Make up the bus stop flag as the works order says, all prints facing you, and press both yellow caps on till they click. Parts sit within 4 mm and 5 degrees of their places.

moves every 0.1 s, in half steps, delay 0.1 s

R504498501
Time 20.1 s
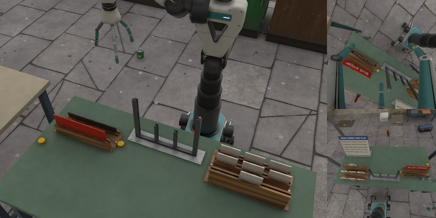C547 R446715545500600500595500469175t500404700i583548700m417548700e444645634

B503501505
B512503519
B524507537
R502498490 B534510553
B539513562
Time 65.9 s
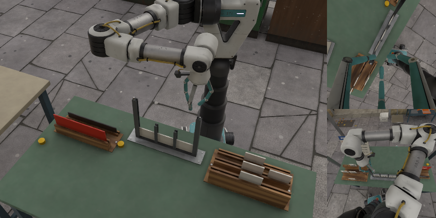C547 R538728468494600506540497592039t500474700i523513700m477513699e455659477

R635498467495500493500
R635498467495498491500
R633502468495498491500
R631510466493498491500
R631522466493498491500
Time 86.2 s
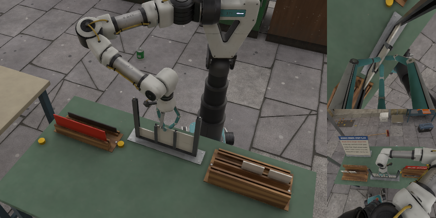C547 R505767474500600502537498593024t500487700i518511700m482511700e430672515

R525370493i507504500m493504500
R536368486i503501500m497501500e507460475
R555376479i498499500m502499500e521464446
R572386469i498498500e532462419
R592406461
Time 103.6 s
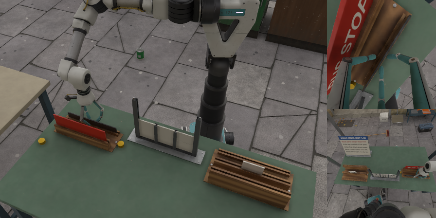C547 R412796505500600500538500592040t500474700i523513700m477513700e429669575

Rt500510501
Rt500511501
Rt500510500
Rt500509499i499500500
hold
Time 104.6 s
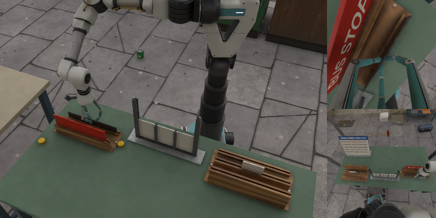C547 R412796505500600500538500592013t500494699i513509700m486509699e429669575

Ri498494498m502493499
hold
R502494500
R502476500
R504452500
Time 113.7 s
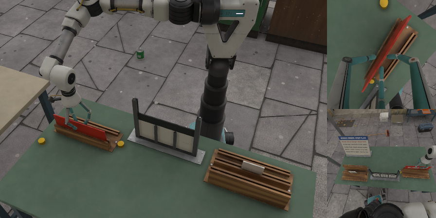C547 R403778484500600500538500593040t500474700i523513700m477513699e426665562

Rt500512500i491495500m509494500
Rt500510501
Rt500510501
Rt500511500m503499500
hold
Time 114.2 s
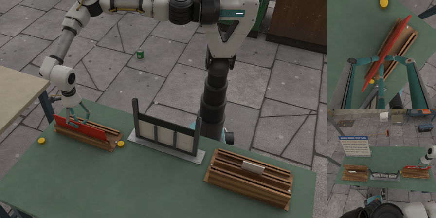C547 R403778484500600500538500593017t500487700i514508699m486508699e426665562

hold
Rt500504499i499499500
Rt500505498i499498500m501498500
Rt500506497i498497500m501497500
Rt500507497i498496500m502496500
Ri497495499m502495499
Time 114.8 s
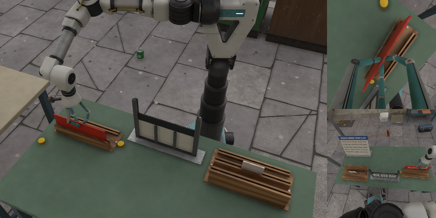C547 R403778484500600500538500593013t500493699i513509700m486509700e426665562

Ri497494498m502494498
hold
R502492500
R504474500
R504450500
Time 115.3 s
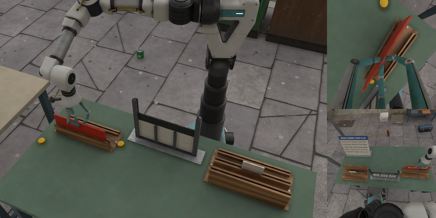C547 R403777484500600500538500593012t500493699i513508700m487508700e426665562

R512424501
R522408501e504498529
R545398498
R565396494
R586400493
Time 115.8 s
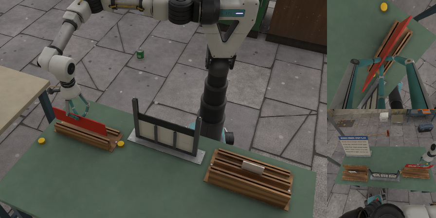C547 R407761484500600500538500593012t500493699i513508700m487508699e427664569

R596404492
R602410493e501502506
R604414493502500498500
R606416491
R606416491
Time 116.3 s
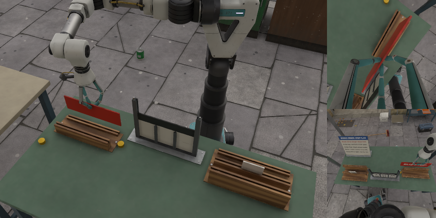C547 R428741482500600500538500593012t500493699i513508700m487508699e428663571

R608418489
R608418491
R608420491e492504455
R608420491502500498500e491504446
R610422490e490504434
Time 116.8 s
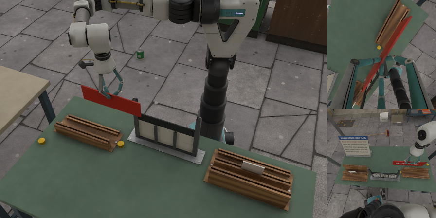C547 R453722480500600501538499593012t500493699i513508700m487508699e426663562

R612424490
R614430490
R618436491
R622446491502500498500
R626460490
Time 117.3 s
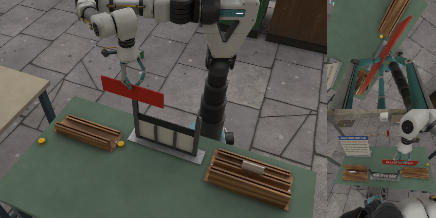C547 R475709477500600501538499593012t500493699i513508700m487508699e425662541

R626486490
R624512489e521492398
R606542493e518498424
R583560496
R548560500500502498500
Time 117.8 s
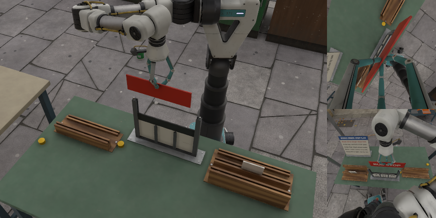C547 R502712475500600502538498593012t500493699i513508700m487508699e429661518

R524548501
R508528503
hold
R502500502
hold
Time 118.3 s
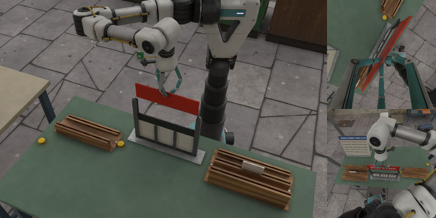C547 R505719475501600503539497592012t500493699i513508700m487508699e430663517

hold
R502504502500498502500
R501510504502496502500
R503516504
R504516502
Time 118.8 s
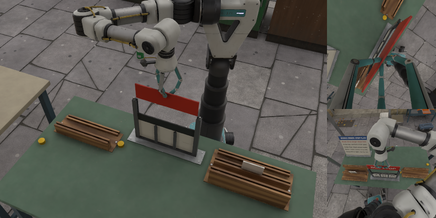C547 R504720475500600503537497593012t500493699i513508700m487508699e430663516

R504516502500498500500
R504516502
R502522502
R502532502
R502558502
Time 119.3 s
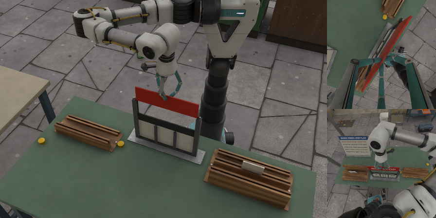C547 R505725475500600503536497593012t500493699i513508700m487507699e430665517

R504578502
R504580502
R504564502
R504546502
R502532502
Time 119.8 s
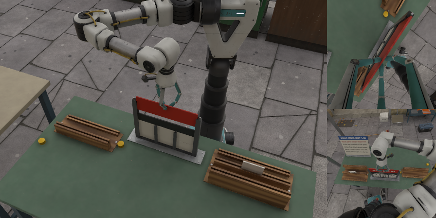C547 R505740475500600504536496593012t500493699i513508700m487507699e429669518

R502518502
hold
hold
hold
Rt500501500i501500500m500501500
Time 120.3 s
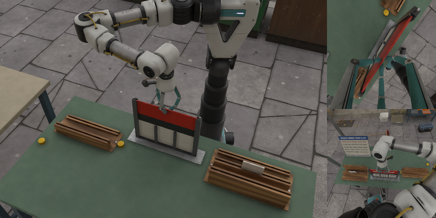C547 R505744475500600503536497593012t500493699i513508700m487507699e429669518

R504494502t500501500i501500500m500501500
Rt500499500
R502488502i501500500m499500500
R500470502t500498500i501500500m498500500
R494446503t500498500i502501500m497501500
R473420509502500500500t500493500i505502500m495502500
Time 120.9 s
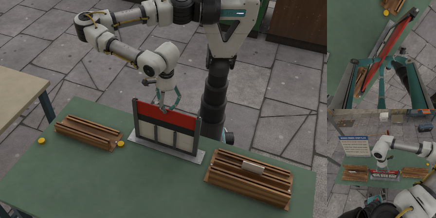C547 R504739475500600503536497593017t500490700i515509700m485509700e429668519

R446408513t500486500i509505500m491505500
R411426515506502503500t500482500i513507500m487507500
R388458512508502503500t500483500i513508500m486508500
R377502503i508504500m492505500
R376536491508500503500i502501500m498501500
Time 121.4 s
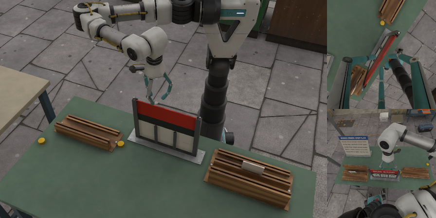C547 R488727477500600506537494593054t500469700i530517700m470517700e426664536

R387566482506500503500m502499500
R400586477506500503500
R416602477504500502500
R428610483504500502500
R438618494
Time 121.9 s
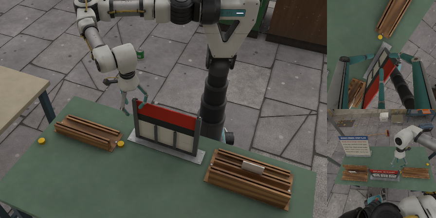C547 R465743473499599511537490592056t500466700i530517700m470517700e425665543

R447622501502500502500
R454626510
R462628515502500502500
R468632516
R476630515
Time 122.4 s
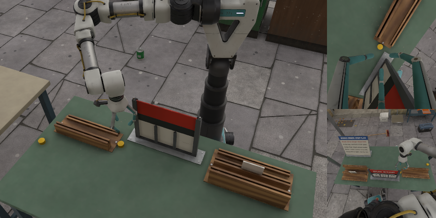C547 R453774474498599514537488592056t500466700i530517700m470517700e425668541

R484622512
R491608511e503524464
R497584506
R500558502
R502530502
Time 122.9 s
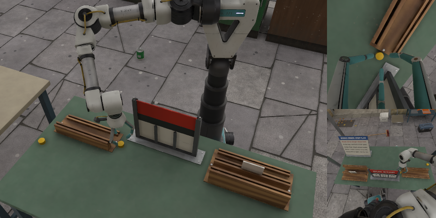C547 R450797476498599514537488592056t500466700i530517700m470517700e426673534

hold
R504500502
hold
hold
R504508502t500506500i495497500m505497500
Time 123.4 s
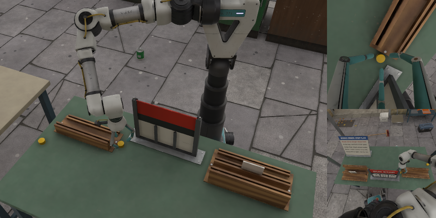C547 R450799476498599514537488592056t500466700i530517700m470517700e426674533

R504520502500502500500
R504526502t500506500i495497500m505497500
R502524502t500506500i495497500m505497500
R502516502t500506500i495497500m505497500
Rt500506500i495497500m505497500
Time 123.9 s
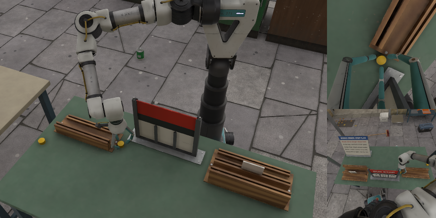C547 R450804476498599514538488592035t500477700i521512700m479512700e427675531

Rt500506500i495497500m505497500
Rt500506500i495497500m505497500
Rt500501500i499499500m505497500
Rt500506498i493496497m507496498
Rt500511496i486492495m513492495
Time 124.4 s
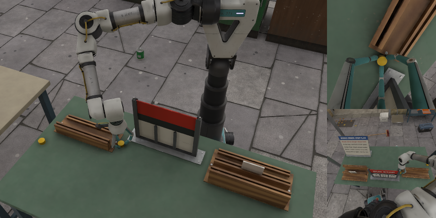C547 R450804476498599514538488592029t500480700i519511700m482510700e427676531

Rt500516494i480489492m517490492
Rm518490493
Rt500513496
Ri482489493m518489493
R502494500
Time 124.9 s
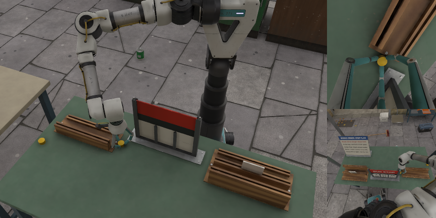C547 R450804476498599514538488592026t500483699i518511699m483511699e427676531

R502476500
R502452500
R504420502
R504396502
R502374502
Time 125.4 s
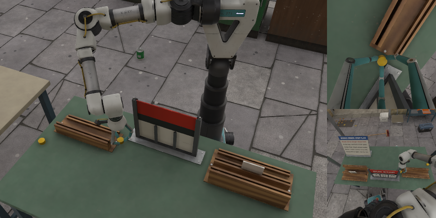C547 R450790476498599513538488592026t500483699i518511699m483511699e426672536

R500364500
R496360500
R494360497
R496360500
R502358502
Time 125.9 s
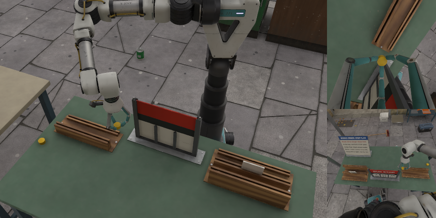C547 R449760475498599513538489592026t500483699i518511699m483511699e425665547

R507358507
R515360510
R528364518
R543372528502500498500
R563394542e500500514
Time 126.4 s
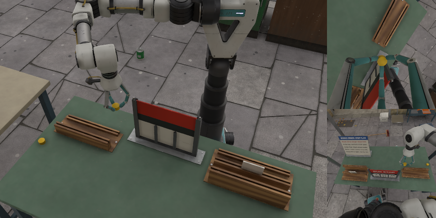C547 R454731478499599513538488592026t500483699i518511699m483511699e425663552

R582424555502500496500e500502516
R588474557i481490493e502504516
R580516550502500496500
R554544535
R528544518
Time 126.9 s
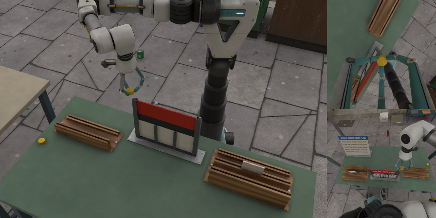C547 R469728488500599514538487592026t500483699i518511699m483510699e425663554

R509530507
hold
hold
hold
R500500500502500500500
R500504498
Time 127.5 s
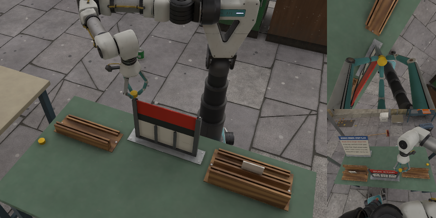C547 R470733489501599515538486592026t500483699i518511699m483510699e425663555

R500510498502498498500
R502514500
R502514502
R504514502
hold
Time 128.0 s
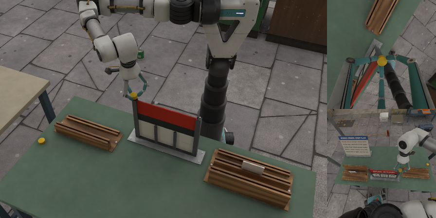C547 R470735488501599516537485592026t500483699i518511699m483510699e425663554

hold
hold
hold
R502500502500500502500t500519494i472484489m528485488
R502504502t500525491i466480484m535481483
R504506502t500525490i465480483
